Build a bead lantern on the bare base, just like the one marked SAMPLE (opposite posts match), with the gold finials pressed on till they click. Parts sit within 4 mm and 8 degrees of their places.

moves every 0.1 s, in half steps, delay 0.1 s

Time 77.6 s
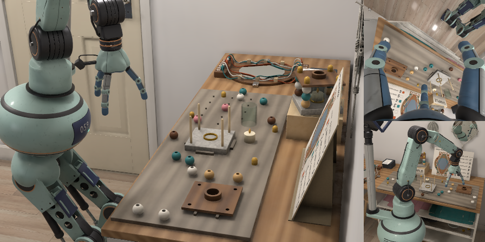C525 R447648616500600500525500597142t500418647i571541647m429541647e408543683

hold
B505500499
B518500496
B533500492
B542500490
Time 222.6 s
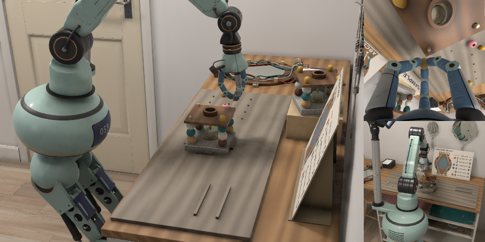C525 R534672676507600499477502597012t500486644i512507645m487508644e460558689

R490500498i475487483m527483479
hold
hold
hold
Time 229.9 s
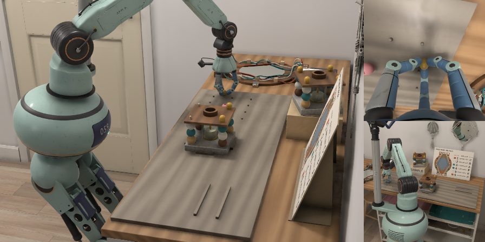C525 R533705769500600500562500578012t500486645i511507644m487508644e477585734

R485464449500502500500
R478462427
R473462412
R472462407
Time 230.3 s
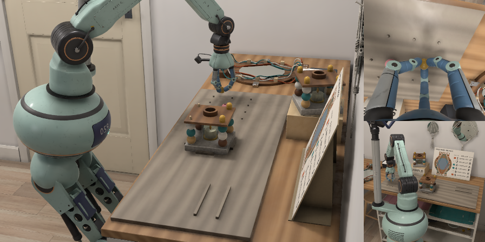C525 R529697754500600500563500578012t500486645i511507644m487508644e472574724

R472462407
R470462405
R470464405
R470464405
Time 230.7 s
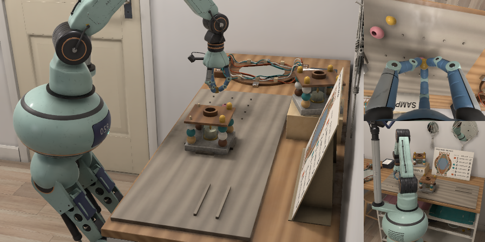C525 R522687731500600501563499578012t500486645i511507644m487508644e465563712

R470464407
R472464407
R472464407
R470464407
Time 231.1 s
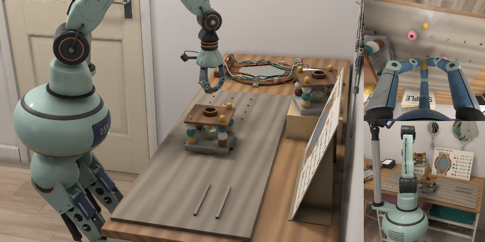C525 R515679710500600501563499578012t500486645i511507644m487508644e456554702

R470466405
R472472406
R473476404
R471482401
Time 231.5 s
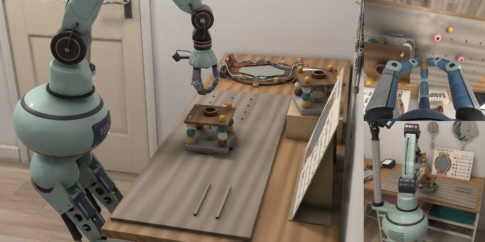C525 R509673688500600500563499578012t500486645i511507644m487508644e447549694

R469490403
R469496403
R471498401
R476500415
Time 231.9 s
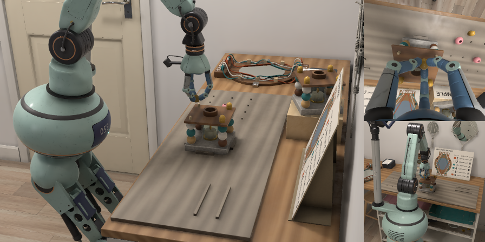C525 R503672670500600500563499578012t500486645i511507644m487508644e443548688

R479502432i475484481m525485482
R485502456
R493500476
R498500489
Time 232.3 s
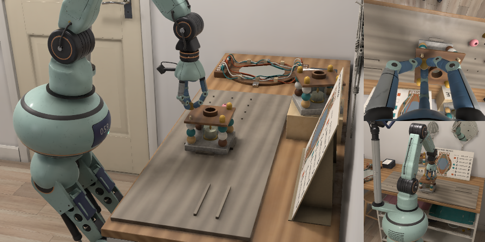C525 R500672658500600500563500578012t500486645i511507644m487507644e443548684

hold
hold
hold
hold
R500512502
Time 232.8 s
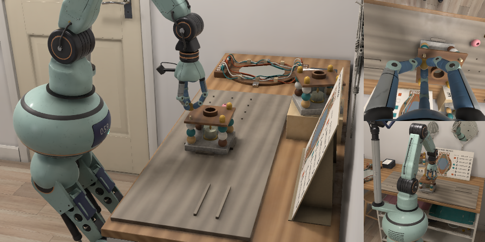C525 R500672658500600500563500578012t500486645i511507644m487507644e443548684

R500522502
R500526500
R500526500
R500522500
